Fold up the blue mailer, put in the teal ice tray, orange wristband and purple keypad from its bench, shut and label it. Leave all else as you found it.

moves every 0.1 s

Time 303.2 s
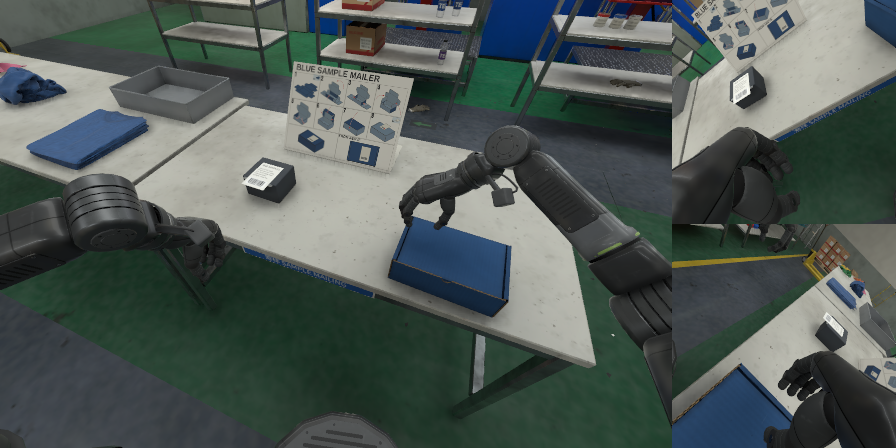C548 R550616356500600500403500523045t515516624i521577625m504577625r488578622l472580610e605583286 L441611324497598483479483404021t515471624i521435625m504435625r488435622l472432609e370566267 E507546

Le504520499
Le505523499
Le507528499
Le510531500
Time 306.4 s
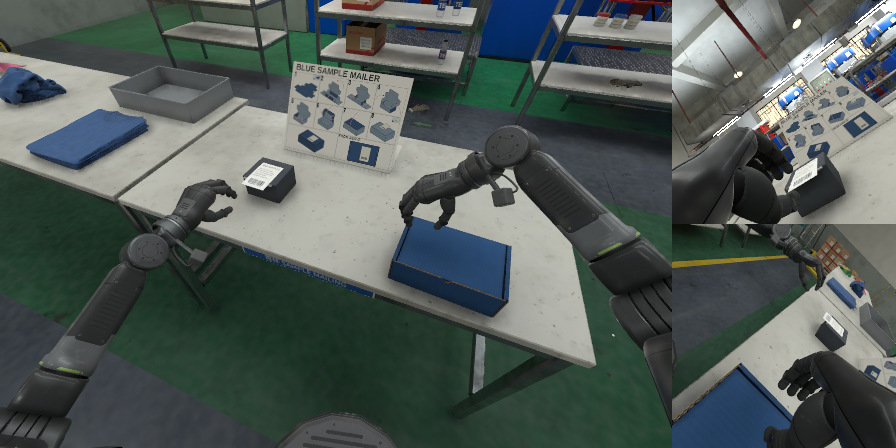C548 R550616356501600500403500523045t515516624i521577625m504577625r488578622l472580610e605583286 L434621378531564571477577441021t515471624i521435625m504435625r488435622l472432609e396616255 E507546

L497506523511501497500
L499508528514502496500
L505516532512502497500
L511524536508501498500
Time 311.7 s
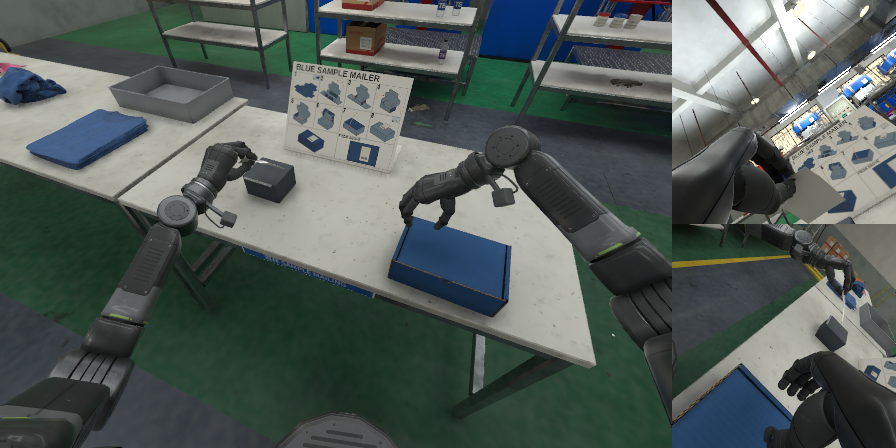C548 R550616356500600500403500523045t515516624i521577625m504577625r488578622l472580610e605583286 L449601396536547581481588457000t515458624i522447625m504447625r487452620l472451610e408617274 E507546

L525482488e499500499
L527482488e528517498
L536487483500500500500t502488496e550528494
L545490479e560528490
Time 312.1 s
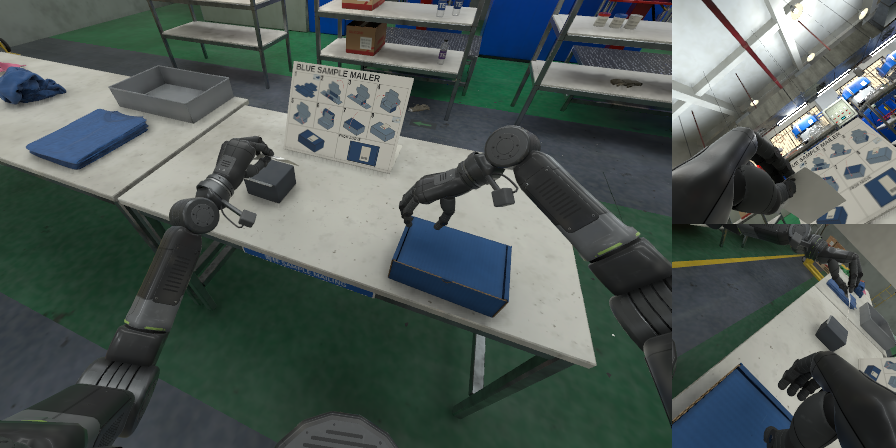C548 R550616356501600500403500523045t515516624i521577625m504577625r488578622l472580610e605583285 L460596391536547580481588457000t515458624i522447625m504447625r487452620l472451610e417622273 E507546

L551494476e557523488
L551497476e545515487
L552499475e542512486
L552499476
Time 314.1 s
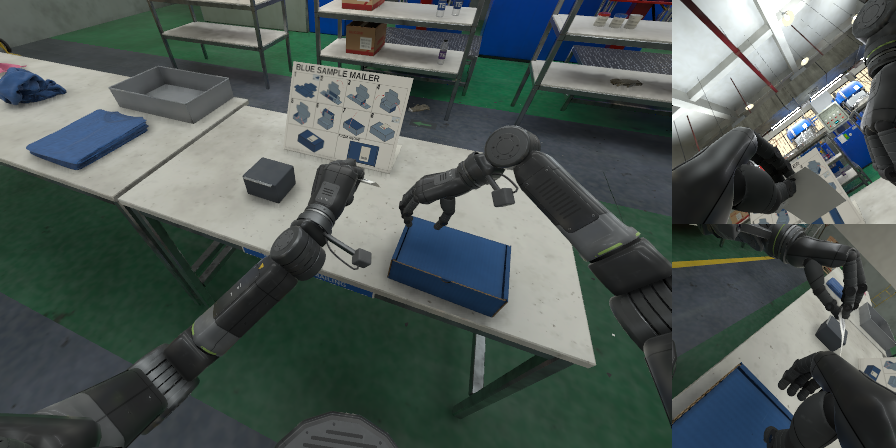C548 R550616356500600500403500523045t515516624i521577625m504577625r488578622l472580610e605583286 L511595368536547580479588458000t516458624i522447625m504447625r487452620l472451610e430625277 E507546

R526495491500505500500 L524499487e506494513
R545493486500509500500t500498500i500502500m500502500r500502500l501502500 L544499479e533505502
R555492483500511500500 L554498475e546509497
R556493483500511500500t500498500i500502500m500502500r500502500l500502500 L555499474e548508494
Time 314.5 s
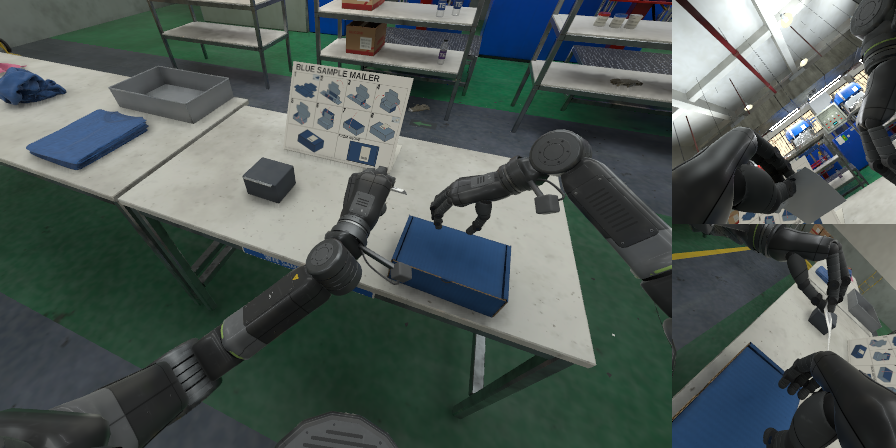C548 R565614352500600500406500533049t515515624i521579625m504579626r488579622l473582610e615582276 L526595361536547580480588457000t516458624i522447625m504447625r487452620l472451610e439625279 E507546

R554492484500510500500 L553499475501500501500e548505492
R552491484500510500500t500498500i500502500m500502500r500502500l500501500 L551498476e544500495
R552491484500511500500 L550499476t502489496m500505497e537492507
R552492484499510500500t500498500i500502500m500502500r500502500l500502500 L550498476e531485518
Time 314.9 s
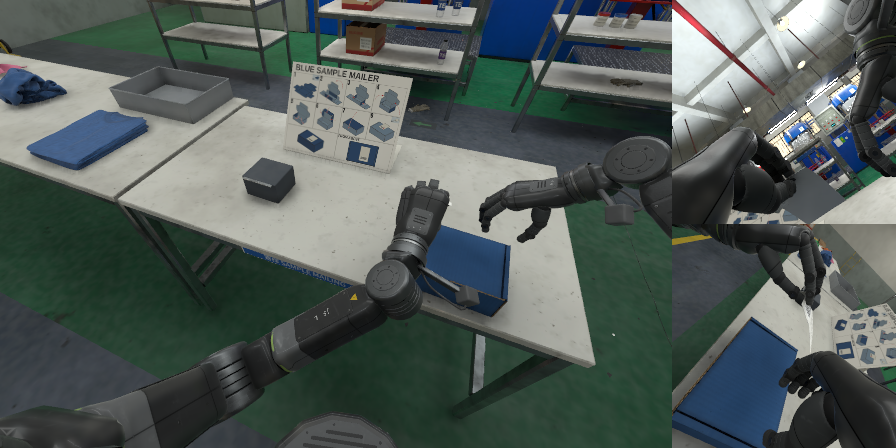C548 R591611345500600501413500549053t515513624i521581625m504581626r488582622l472583610e625578263 L551595350536547581479588458000t516458624i522447625m504447625r487452620l472451610e456625279 E507546

R552492484499510500500 L550499476e531480523
R546493486500509500500 L548503477e531478522
R527495491500506500500 L537514482e523481517
L523524489e512486513
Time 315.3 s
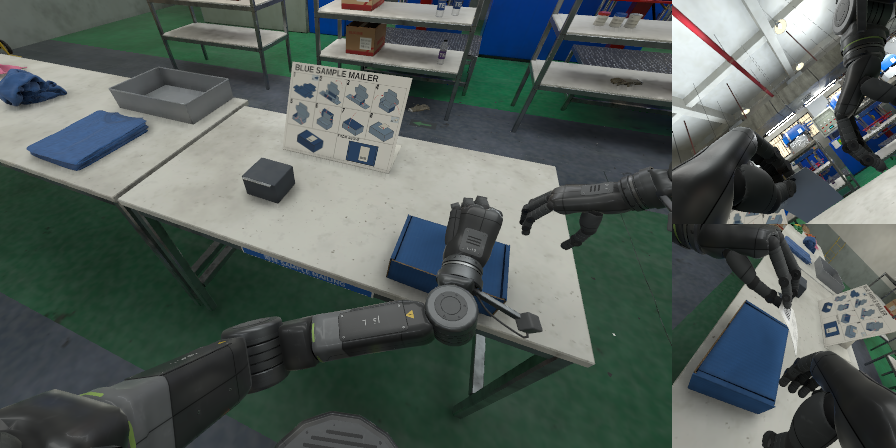C548 R606609340499600500419499558055t514512624i521582625m504582625r488583622l472585610e630575254 L569599342536547581479588459000t516458624i522447625m504447625r487452620l472451610e467616287 E507546

R498499500500500499500 L509531495e502489513
L501528499e498491511
L498517500e498495506
hold
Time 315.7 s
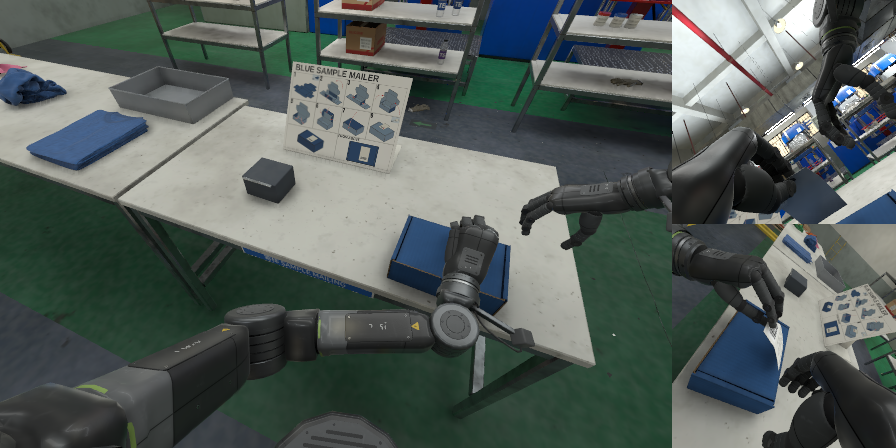C548 R606609340500600500418500558055t514512624i521582625m504582625r488583622l472585610e630575254 L571609341536547581479588458000t516458624i522447625m504447625r487452620l472451610e468613291 E507546

hold
hold
hold
hold
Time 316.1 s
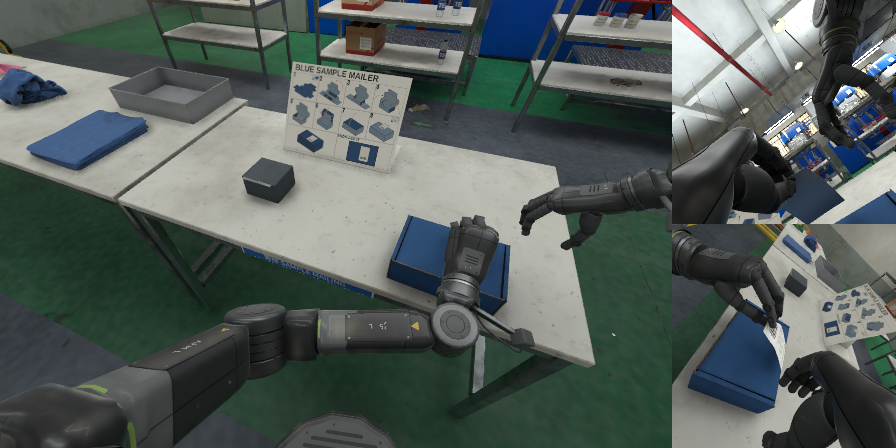C548 R606609340500600500418500558055t514512624i521582625m504582625r488583622l472585610e630575254 L571608341536547581479588458000t516458624i522447625m504447625r487452620l472451610e468613291 E507546

R497498500 L498499500
L498499500
L498499500
R498499499
hold
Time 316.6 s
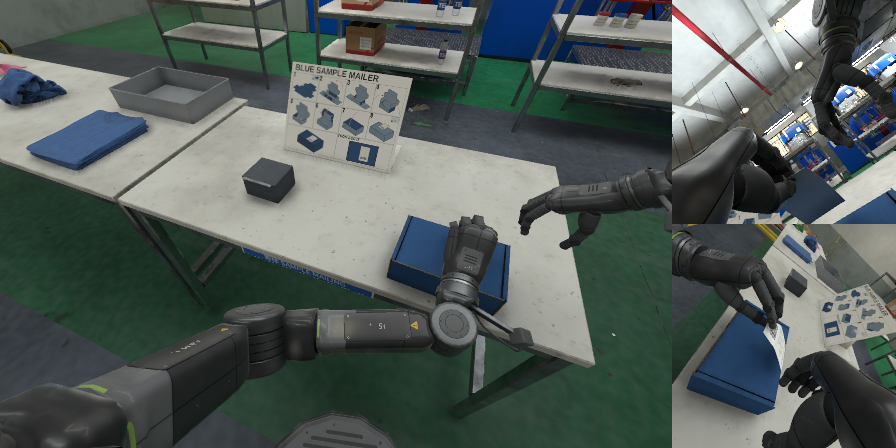C548 R605609340500600500418500558055t514512624i521582625m504582625r488583622l472585610e630575254 L570609341536547581479588458000t516458624i522447625m504447625r487452620l472451610e468613291 E507546

hold
R491501502499498498500 L499503499500501500500e499497504
R479505506497496496500 L499509499500502501500e498493508
R471508509497494494500 L498513499501502501500e497495507
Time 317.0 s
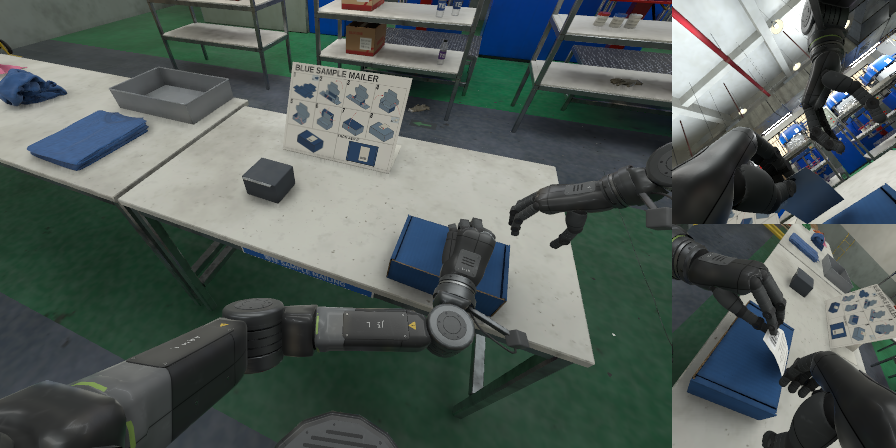C548 R600611342504600497416504555055t514512624i521582625m504582625r488583622l472585610e628576257 L570611341537547580477588459000t516458624i522447625m504447625r487452620l472451610e467612293 E507546

R469508510497494493500 L498513497e498499502
R471508509496494494500 L497511495500501500500
R471508509496494494500 L497509492
R471509509497494494500 L496509492
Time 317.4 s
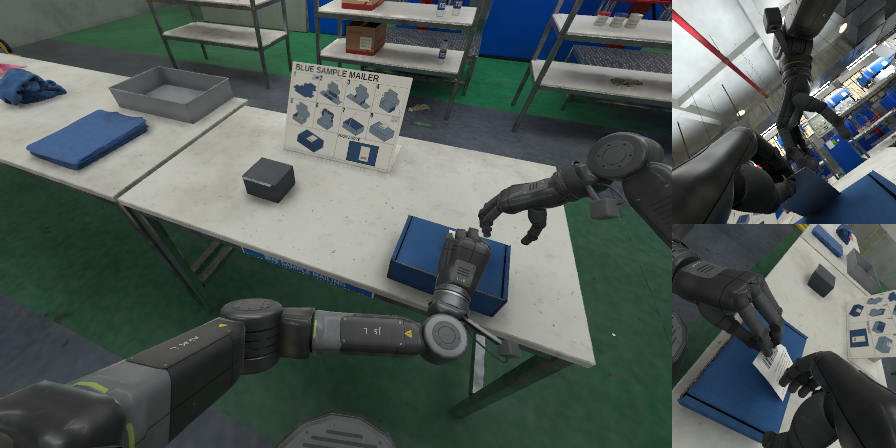C548 R589615346513599493413515546055t514512624i521582625m504582625r488583622l472585610e623578267 L570616339538547580477588459000t516458624i522447625m504447625r487452620l472451610e466612293 E507546

R470508509497494494500 L496509492
R479509506498496496500 L496509494
R491511502 L496510494
R498513499500500499500 L497507495
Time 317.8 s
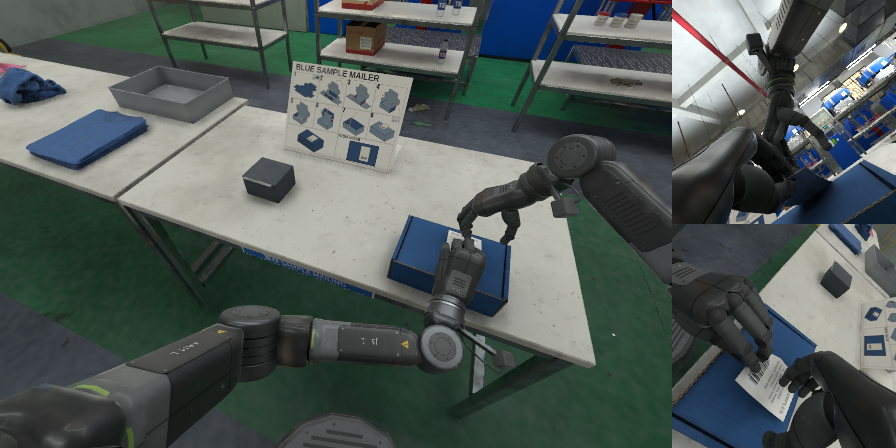C548 R582619348518598491411520542055t514512624i521582625m504582625r488583622l472585610e618579273 L569620337538547580477588459000t516458624i522447625m504447625r487452620l472451610e465614291 E507546

R500513498
R499512499
R499512500
R498512499
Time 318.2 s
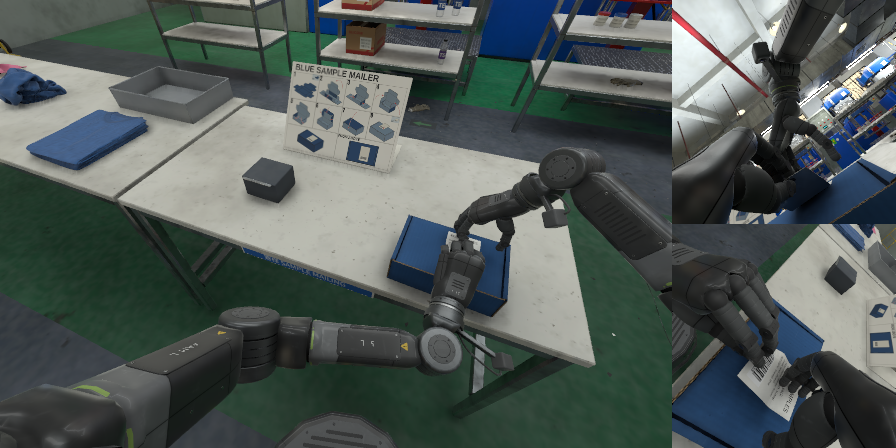C548 R582625348519598491412521542055t514512624i521582625m504582625r488583622l472585610e617582273 L569621336538547580477588459000t516458624i522447625m504447625r487452620l472451610e465615291 E507546

R499512499
R499509499
Lt500489496i499509497
Ri501503501
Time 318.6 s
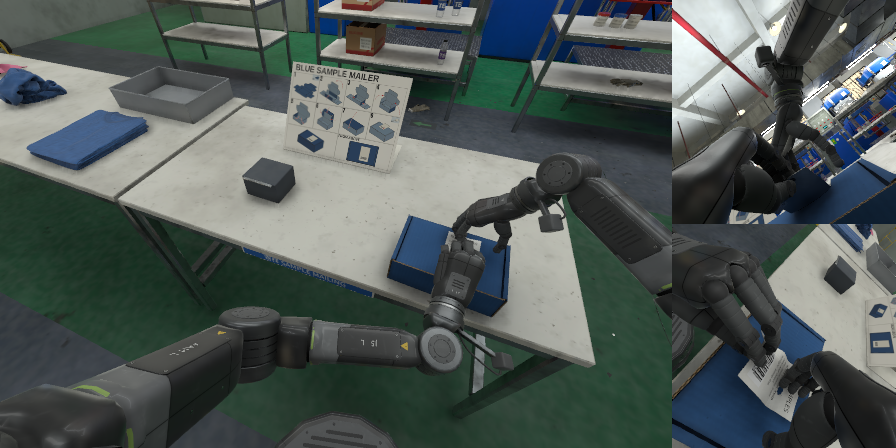C548 R582627349518598492411519542053t514512624i521580625m504580625r488583622l472585610e617583273 L569621337538547580477588459000t516458624i522447626m504447625r487452620l472451610e465615291 E507546

Ri501504501m500502501
Rm500503501
Ri500505500
hold
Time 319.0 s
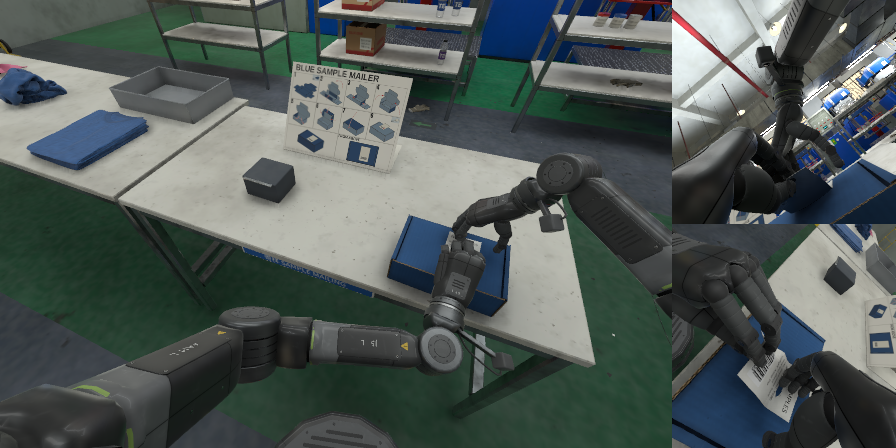C548 R582627349517598492411519542054t514512624i521581625m504581625r488583622l472585610e617583273 L569621337538547580477588459000t516458624i522447626m504447625r487452620l472451610e465615291 E507546

Rm500503500
Ri500504500m500503501
L500500501
Ri500505501
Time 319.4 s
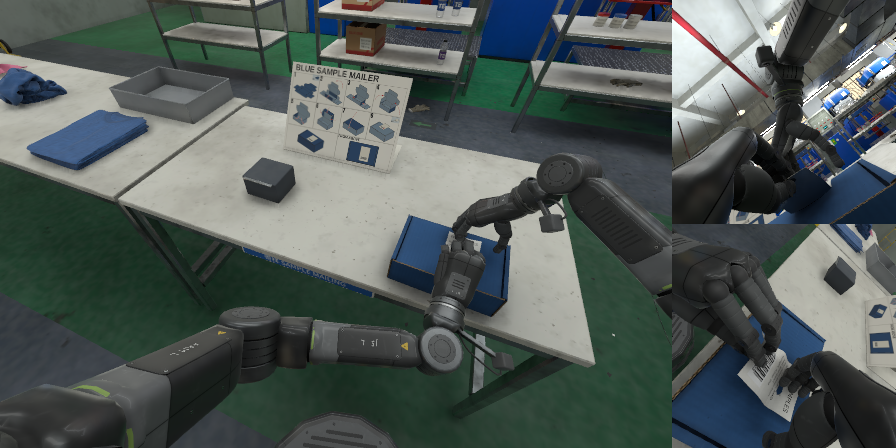C548 R582627349518598492411519542054t514512624i521581625m504582625r488583622l472585610e617583273 L569621337538547580477588459000t515458624i522447626m504447625r487452620l472451610e465615291 E507546

Rm500503501
hold
R500506498
Ri500505500 Lt501493498i499506498m500503499
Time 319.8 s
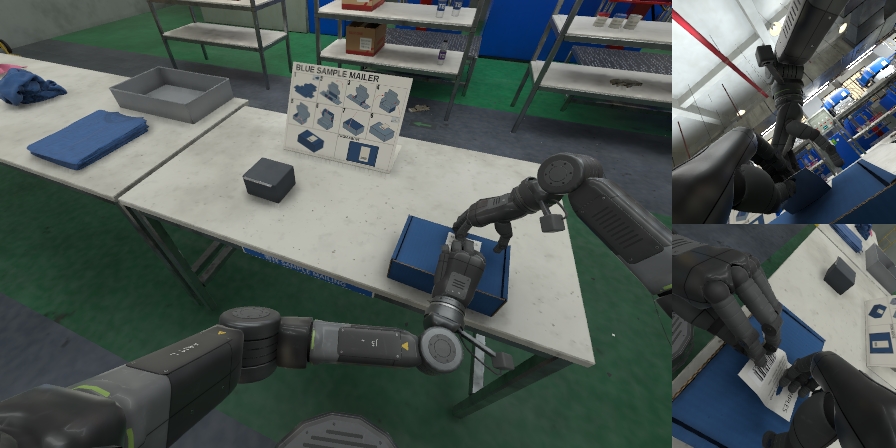C548 R582627349517598492411519542055t514512624i521582626m504582625r488583622l472585610e618583273 L569621337538547580477588459000t515458624i522447626m504447625r487452620l472451610e465615291 E507546

Lt500498500i500501500m500501500
Lt500501500i500499500m500499500r500499500l500499500
Lt500501500i500498500m500498500r500498500l500498500
Lt500502499m500498499r500497500l500497500
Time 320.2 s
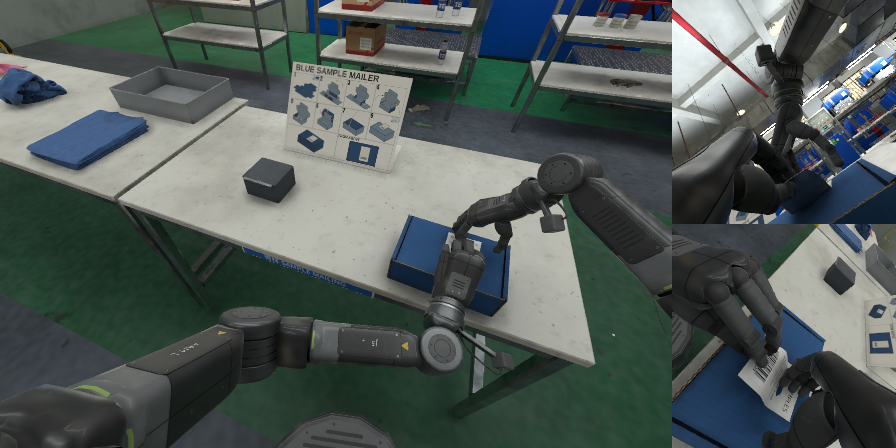C548 R582627349517598492411519542055t514512624i521582626m504582625r488583622l472585610e618583272 L569621337538547580477588459000t515460624i522446626m504446625r487451620l472449610e465615291 E507546

Ri500505500 Lt500503500i500497500m500497500r500497500l500497500
Lt500505500i500495500m500496500r500492500l500493500
Lt500506500r500492501l499492500
Lt500505500l500495500
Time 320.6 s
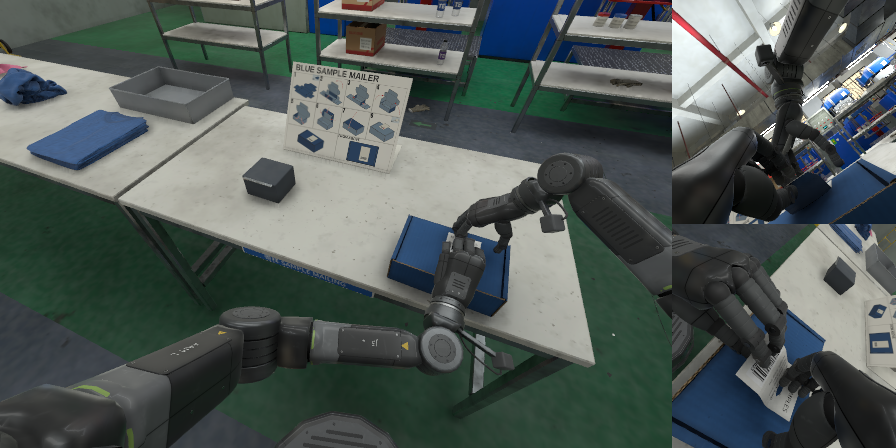C548 R582627349517598492411519542055t514512624i521582625m504582625r488583622l472585610e618583272 L569621337538547580477588459008t515465624i522441626m504442625r487443621l472442609e465615291 E507546

Ri500506500 Lt500504500r500497501l500496500
Lt500506500i499497499m500496500r500495500l501494500
Lt499507500i499496499m500495500r500495500l500493500
Lr500496500
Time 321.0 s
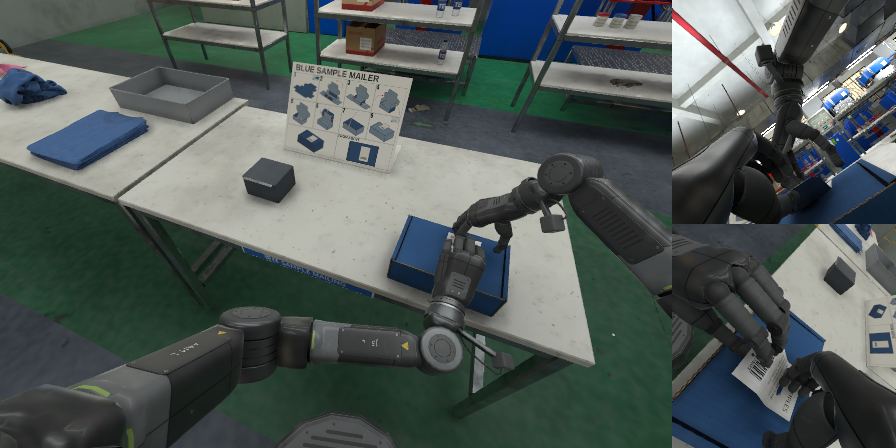C548 R582627349517598492411519542055t514512624i521582625m504583625r488583622l472585610e618583272 L569621337538547580477588459019t515472624i521438625m504438625r487437621l472435610e465615291 E507546

hold
hold
L498500500
L498500499t499499500
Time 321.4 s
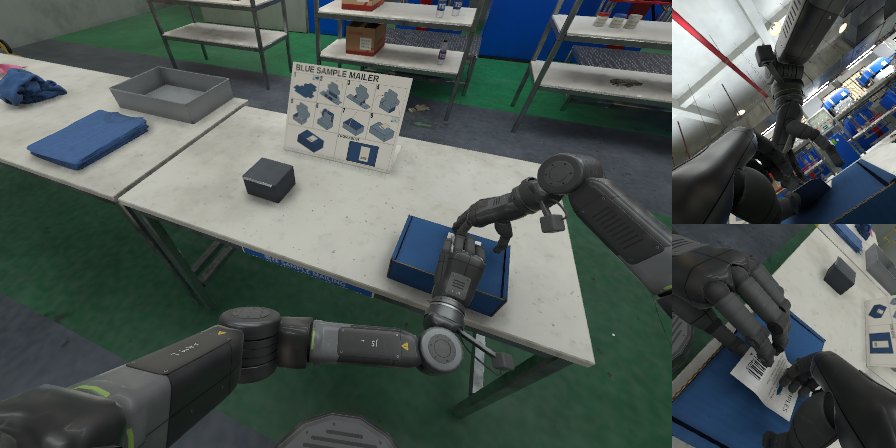C548 R582627349517598492411519542055t514512624i521582625m504583625r488583622l472585610e617583272 L569621337538547580477588459022t515473624i521437625m504437625r487436621l472434610e465615291 E507546

Rm501502501 L498500499
L498499499t499498500
L498499498t499498500
Lt499498500
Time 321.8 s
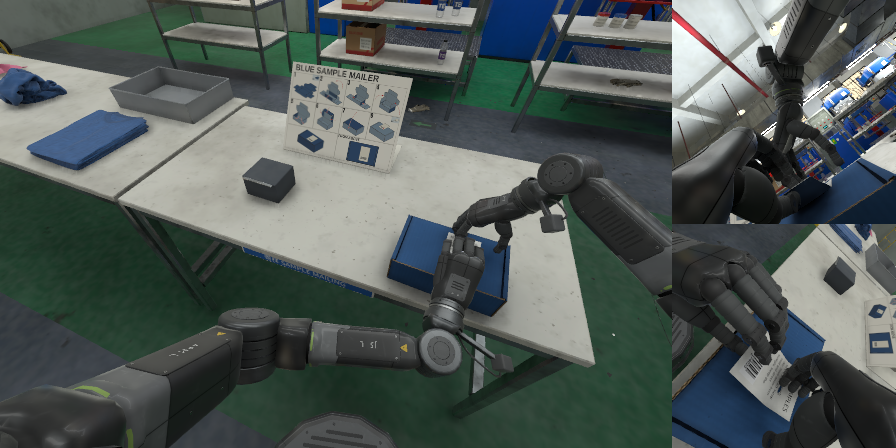C548 R582627349517598492411519542055t514512624i521582625m504583625r488583622l472585610e617583272 L568621336538547580477588459020t515472624i521437625m504437625r487436621l472434610e465615291 E507546

Lt499498500
Ri499506500 Lt499498500
hold
hold
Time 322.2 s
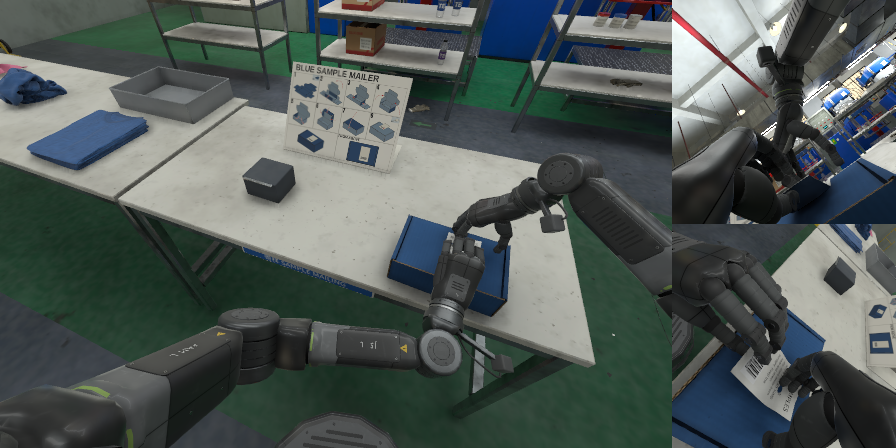C548 R582627349517598492411519542055t515512624i521582625m504582625r488583622l472585610e618583272 L568621336538547580477588459018t515470624i521437625m504437625r487436621l472434610e465615291 E507546

Lt500499500
Lt500499500
Rm500502502 L499499499
L498499498
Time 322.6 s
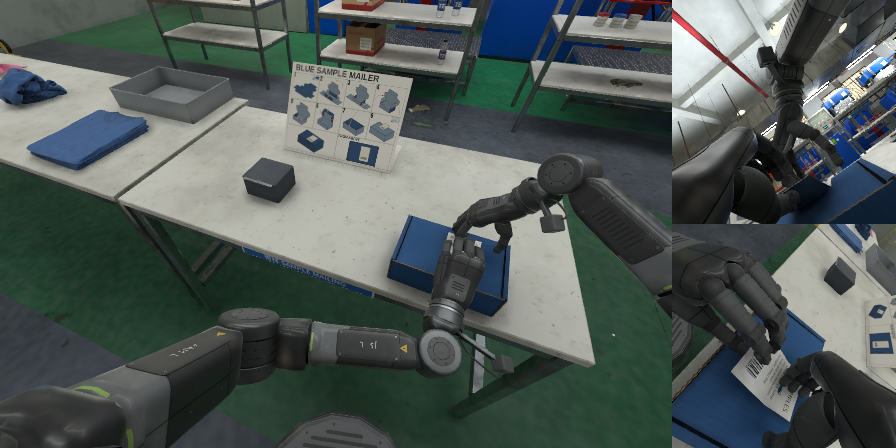C548 R582627349517598492411519542055t514512624i521583625m504582625r488583622l472585610e618583272 L568621336538547580477588459018t515470625i521437625m504437625r487436621l472434610e465615291 E507546

Ri500505500
hold
Rm499503501
hold
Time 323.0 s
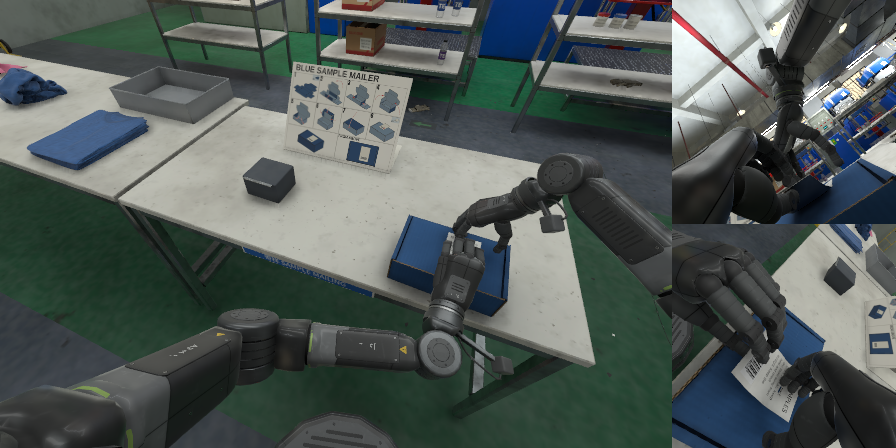C548 R582627349518598493411519542055t514512624i520583625m504582626r488583622l472585610e618583272 L568621335538547580477588459018t515469625i521437625m504437625r487436621l472434610e464615291 E507546

Rm499504501
Ri501503500
hold
L498500498
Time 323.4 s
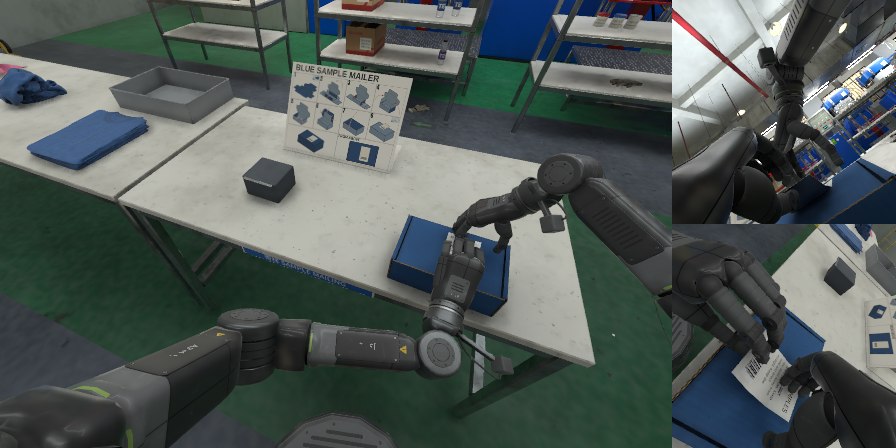C548 R582627349517598493411519542056t515512624i521584625m504582625r488583622l472585610e618583272 L568621335538547580477588459018t515469625i521437625m504437625r487436621l472434610e464615291 E507546

Ri501502500 L496499493
Rm499504501 L493499488
Ri501501500 L491498483
L487495476e491505496
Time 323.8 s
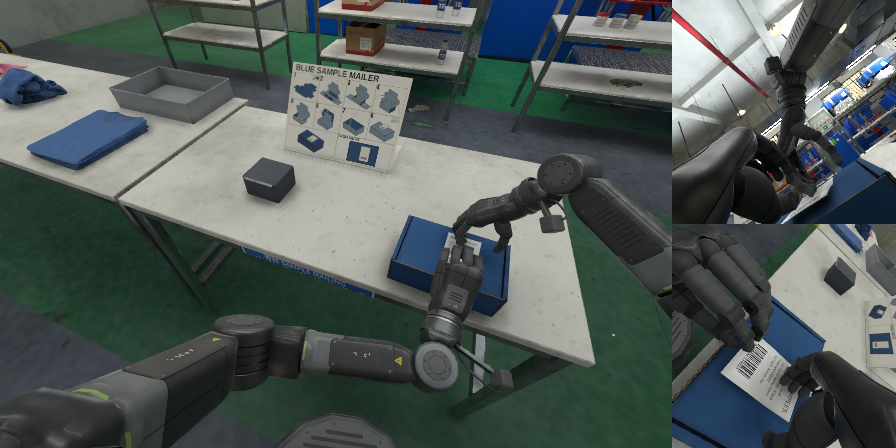C548 R582627349517598493411519542056t515512624i521584625m504582625r488583622l472585610e618583272 L566621331538547580477588459018t515469625i521437625m504437625r487436621l472434610e462617289 E507546

Ri501500500 L484490469
L482484463
Rm499505501 L480481459t500501500i500499501m500499501r500499500l500499500
R501501499i500499501 L480478457t500507500i500493501m500493501r500493500l500494500e492508490
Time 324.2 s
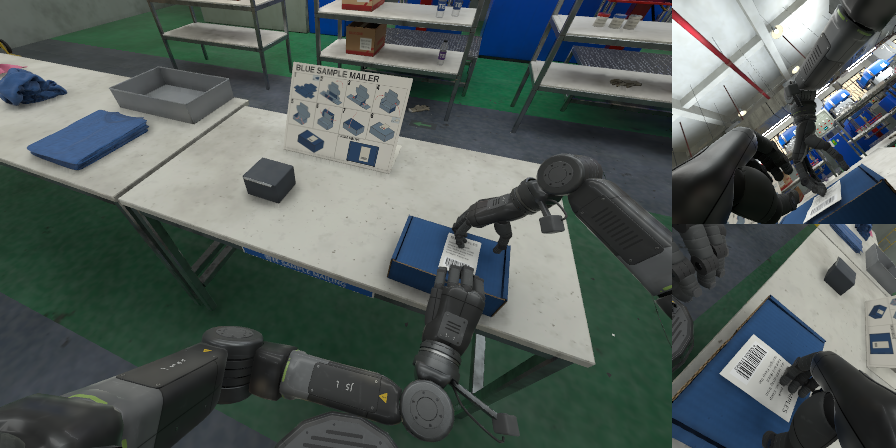C548 R582627349518598492411519542056t515512624i521584625m504582625r488583622l472585610e618583272 L558614313538547580477588459019t515470625i521436626m504436626r487436621l472433610e457621285 E507546

R501494499 L479478458t500513500i500488500m500488500r500489500l501489500e494507490
R495491489 L485484471t500516500i500484500m500485500r500488500l500485500e497505492
R488491476i500499500m501500500 L493492487t500513500i500488500m500488500r500487500l501490500
R487497474m501497499 Lm500493500l500493499
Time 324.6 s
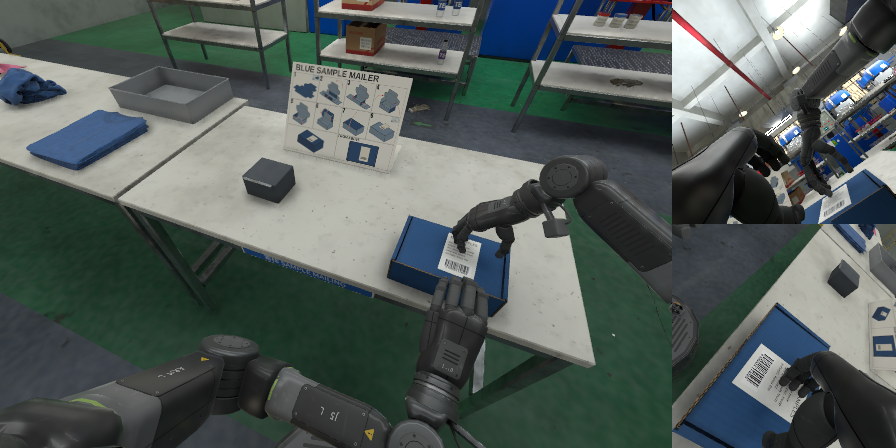C548 R580624342519598491411521542057t515512624i521583626m504586626r488583622l472585610e620582269 L553609303538547580477588459052t515487625i521419626m504420626r487420621l473418610e455623282 E507546

R491503483m501496499
R495509492
R498511498 Ll500499500
R499508500
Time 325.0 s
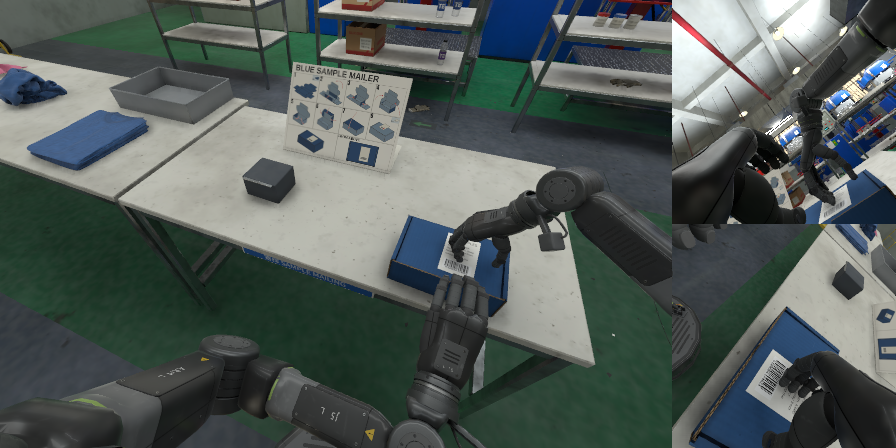C548 R578627340518598492411520542054t515512624i521581625m504582625r488583622l472585610e621584266 L553609303538547580477588459055t515489625i521418626m504418626r487417621l472415609e455623282 E507546

hold
R501500499
R501493499
R496490490i500502500
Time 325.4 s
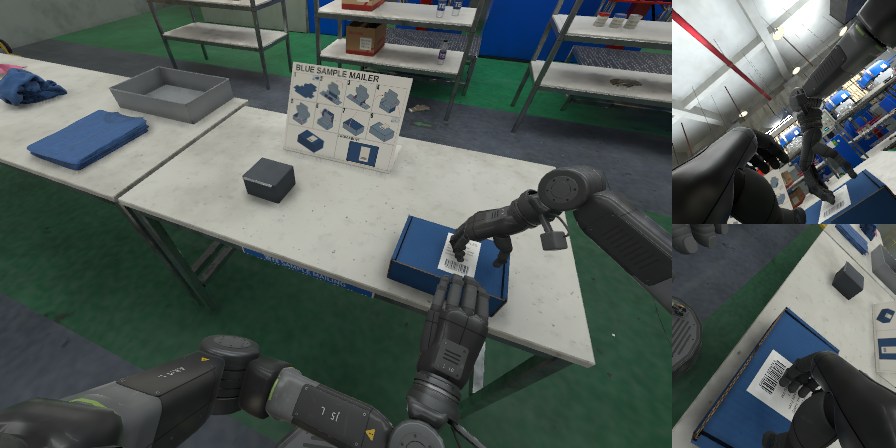C548 R578626339518598491412520542055t515512624i521582626m504582625r488583622l472585610e621583266 L553609303538547580477588459055t515489625i521418626m504418626r487417621l472415609e455623282 E507546

R488490478
R487497475i500500499e510496486 L498499499
R491503484i500499500
R496509493
